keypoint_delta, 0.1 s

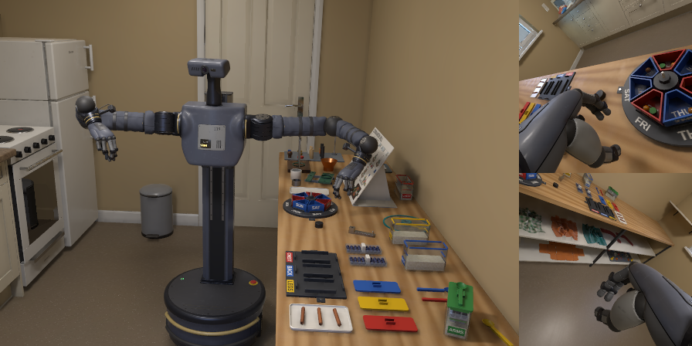R -564 511 1814, 6 100 -2, 74 -6 -67, 15, tips 15 32 124, 23 62 126, 7 62 125, -10 40 66, -22 39 59. L 357 650 1852, -2 100 -1, 78 2 62, 50, tips 15 -15 124, 24 -79 126, 7 -79 125, -10 -40 66, -21 -39 59. Base. Camera 744, 1 29 96, 100 -3 0

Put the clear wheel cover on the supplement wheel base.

R500500500496500503503500497i500500500m500500500r500500500l500500500 L535500467483500520523500475t500501500i500500500m500500500r500500500l500500500 B500500500
